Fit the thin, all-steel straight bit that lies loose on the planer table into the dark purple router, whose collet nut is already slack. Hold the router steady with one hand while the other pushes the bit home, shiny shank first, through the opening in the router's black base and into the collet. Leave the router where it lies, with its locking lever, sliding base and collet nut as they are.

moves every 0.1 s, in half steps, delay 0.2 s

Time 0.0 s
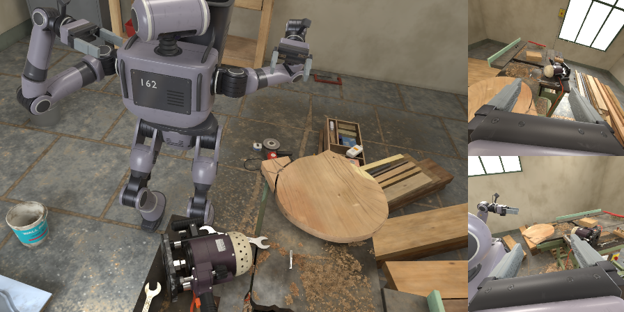C541 R425618488591515462462493408094e351678503 L557628487482530406402494517094e581670579

hold
R500506500 L500506500
R500520500e500520500 L500520500e500520500
R500536500e500536500 L500534500e500536500
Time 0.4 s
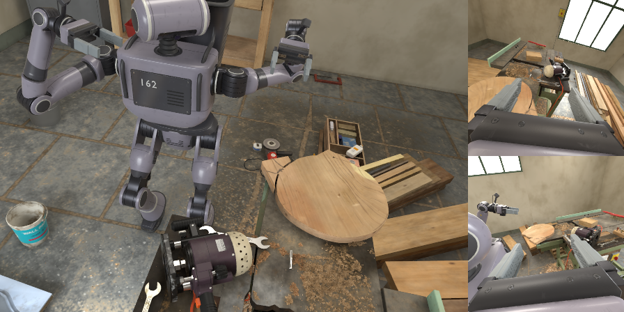C541 R425619488591515462462493408094e351679503 L557629487482530406402494517094e581670579

R500544500e500544500 L500544500e500544500
R500544500e500544500 L500544500e500544500
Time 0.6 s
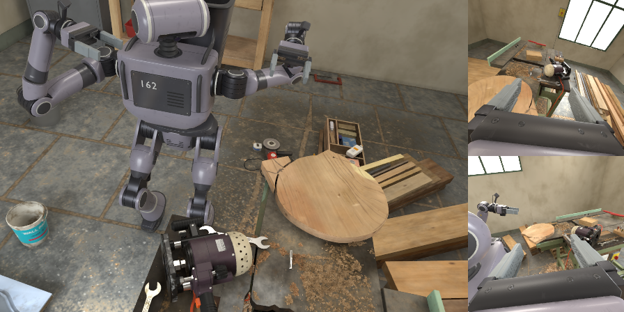C541 R425623488591515462462493408094e351683503 L557633487482530406402494517094e581674579

R500538500e501538498 L500538500e501538498
R500522500e501522498 L500522500e501524498
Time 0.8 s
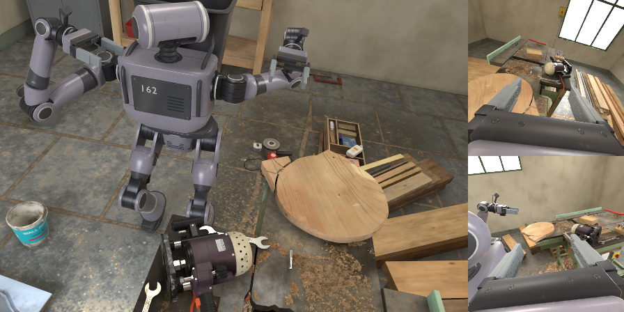C541 R425628488591515462462493408094e351688503 L557638487482530406402494517094e581680579

hold
hold
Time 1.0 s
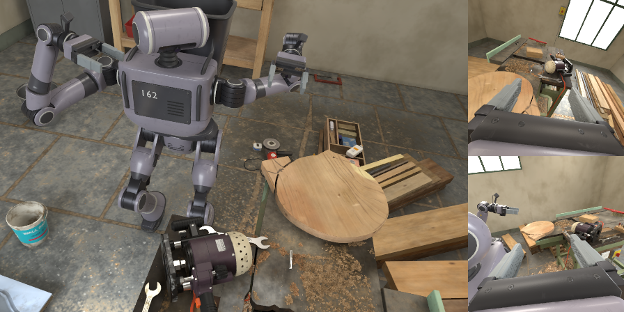C541 R425631488591515462462493408094e351690503 L557640487482530406402494517094e581682579

hold
hold
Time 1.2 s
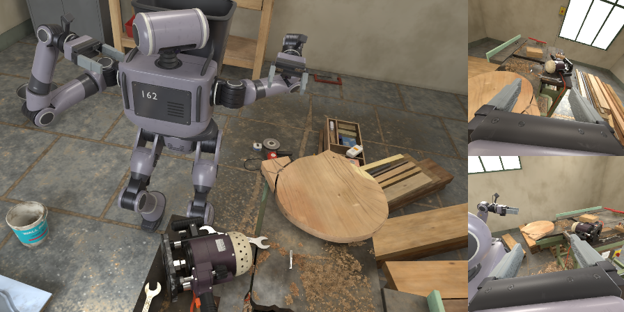C541 R425631488591515462462493408094e351690503 L557640487482530406402494517094e581682579

hold
R509500496508504498460 L506510485503502499460e513506480
R520500488518506496460 L512520465507504499460e526508459
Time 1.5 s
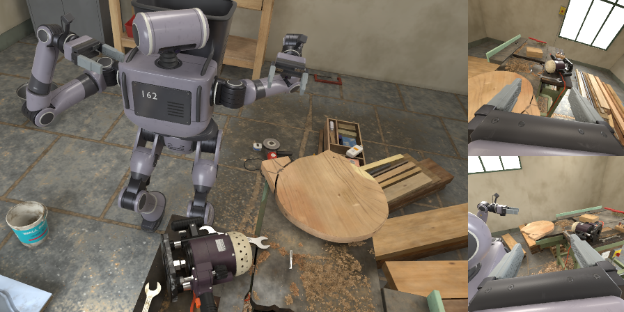C541 R425631488591515462462493408094e351691503 L557640487482530406402494517094e581682579

R529500479526508493460 L516528448510506498460
R533500477530512491500 L517532439510508498500
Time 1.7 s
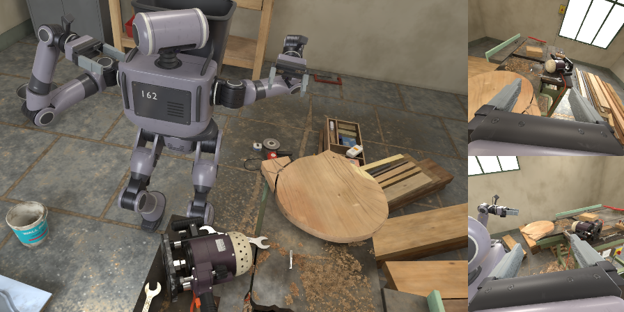C541 R427631487590516460460500408094e351689502 L558643483480532407402494518094e584683574

R536504474531514489468 L517536434512508499500
R540506471531516489500 L517536434513508498462
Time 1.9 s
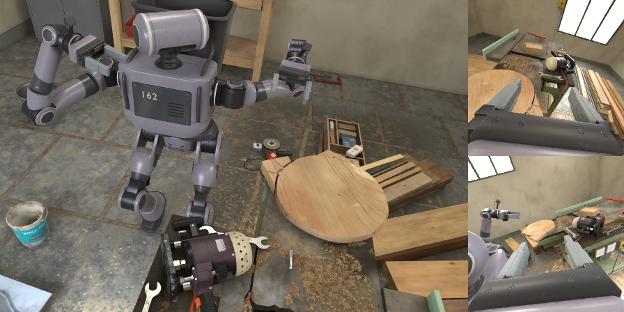C541 R431631484589518459456512411054e352687501 L560646476478536409403494521074e586682571

R541508470531516489500 L516534431511508497500
R542510468531516489500 L514534431513508498500
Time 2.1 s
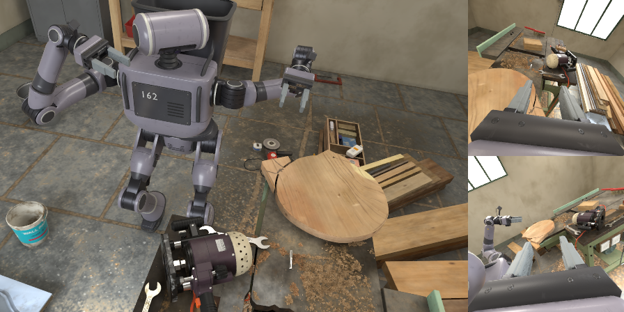C541 R435632481588519456452524416054e354685500 L562651469475541412403493524036e588680566

R542514463529516488500 L511534429513506498500
R544518460528516485500 L509534428513504498500
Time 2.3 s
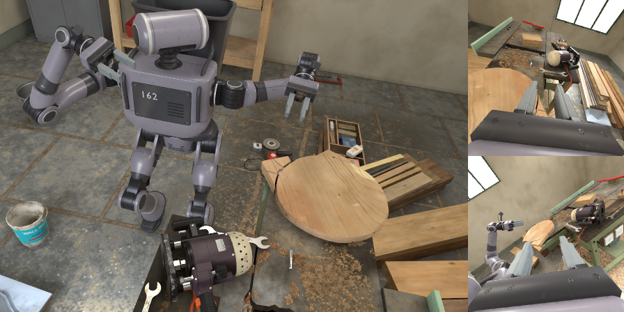C541 R440633478586521453449536422054e357683498 L564655461473545415404493527036e590677561

R547522459528518485500 L509534428513504498500
R548524455528518485500 L510534426514504496500e512492425
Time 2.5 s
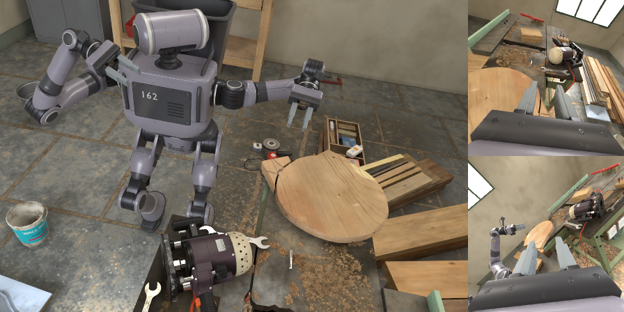C541 R445635473584522450446547430039e359683496 L564659453471550418404492529036e592675554

R549528454526518484500 L507532427514504496500e509498419
R549534449525520484500 L504532428514502496500e504500416
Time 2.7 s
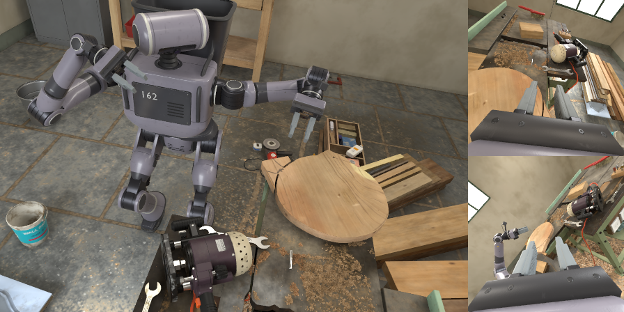C541 R450637468582523447445557440039e363683494 L566663445471554421405492530036e593674546

R550538447525520484500 L504534428514500494500
R552542444524520481500 L503534427516500495500
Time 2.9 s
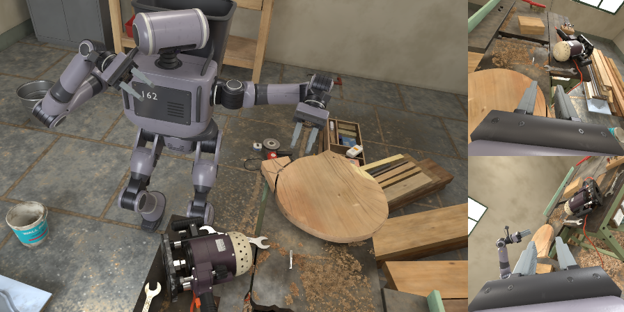C541 R456641463579524444444566450039e367684493 L566666437471559425405492531036e594674537

R552548439520520479500 L501534430516500495500
R552556437518520478500 L501534430516498495500
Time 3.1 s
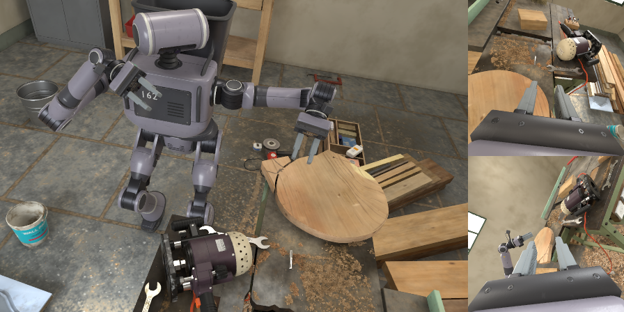C541 R462645457576524440446574461039e373687491 L566670429472565429405492531036e593675526

R550562436517520477500 L500534432516498495500
R546564434516518474500 L498532436515498492500
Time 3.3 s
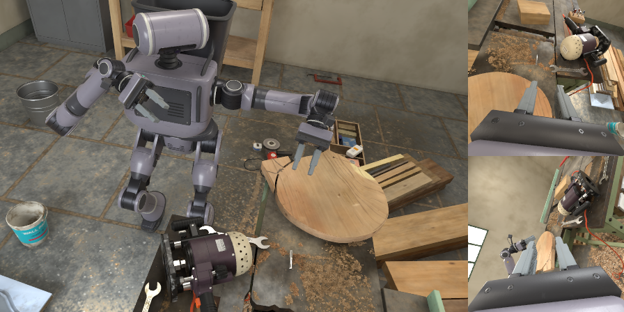C541 R468651450574522436450581470039e378692490 L566674421473570433405492530036e591677516

R540566433513514475500 L496530439515496492500
R536570433509512475500 L494532443515496492500
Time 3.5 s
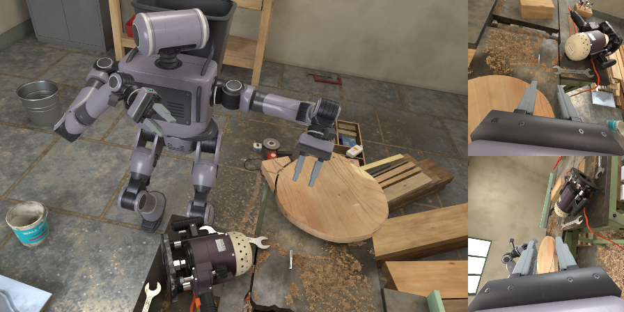C541 R473658442571520432456587479039e383698490 L566678414475574438405492529036e587678506

R532572431510508473500 L493534444515496492500
R528572431510506473500 L492534446515496492500
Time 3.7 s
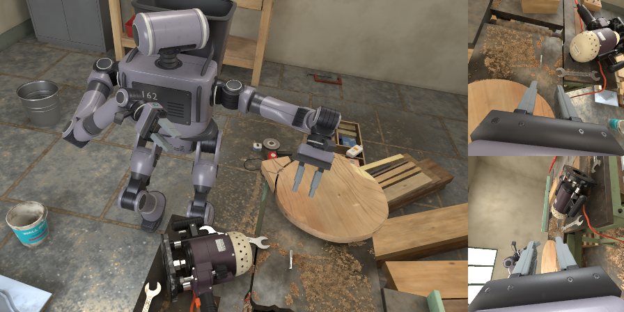C541 R477666435570516430464592484039e388705492 L566682407478579442404493527036e583679498

R520572432507504474500 L491534448515496492500
R516574431505502473500 L490536450514494491500
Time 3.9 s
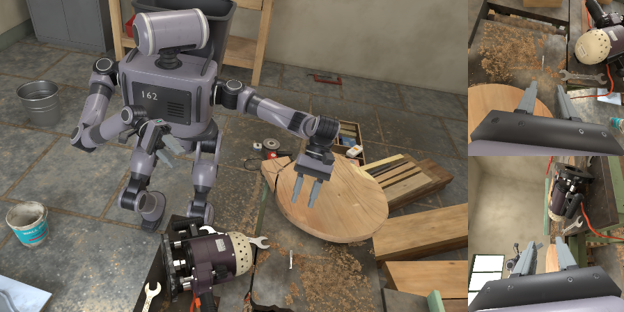C541 R481674427569512429473596489039e392712494 L565686401481583447404494526036e578679491

R517574430508502472500 L487538452515494490500
R519568433510502473500 L487538457514494491500
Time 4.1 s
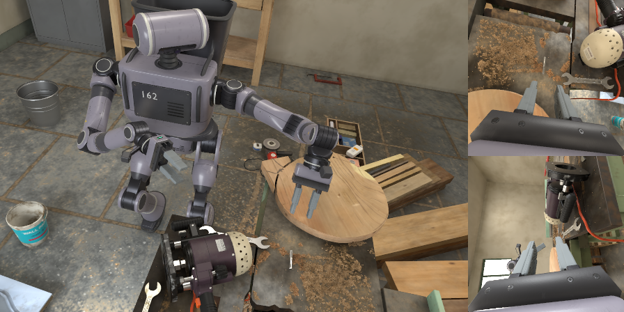C541 R483682419570506429483598491039e396716497 L564690396485586452403496524036e572677485

R522554441509502480500 L487532464511496492500
R520538454507500486500 L492524473507496495500
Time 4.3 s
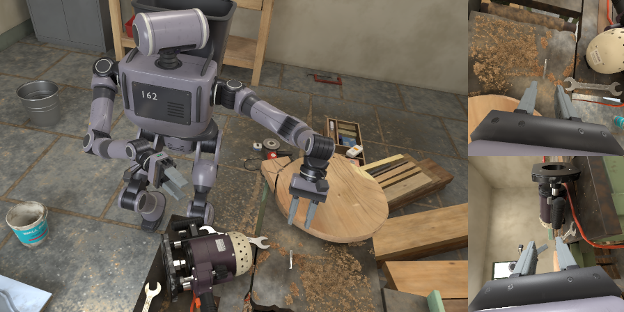C541 R485690412570502428493600495039e400718498 L562694391489589457402498521036e567676480

R512516473505500491500 L496512486504498497500
R504504488
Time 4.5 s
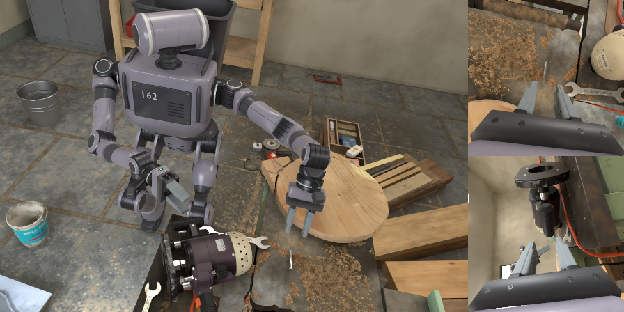C541 R488694407570500429498600498039e403716497 L561697388491591460402499520036e562675476

L500500500
hold
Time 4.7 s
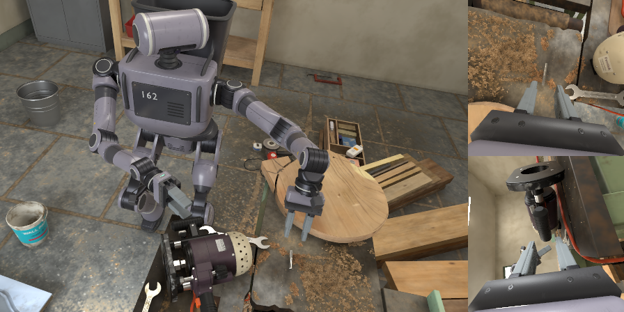C541 R488695405570499428500600499039e404716497 L561698387492591460402500520036e561675476

R498500499
L500500500
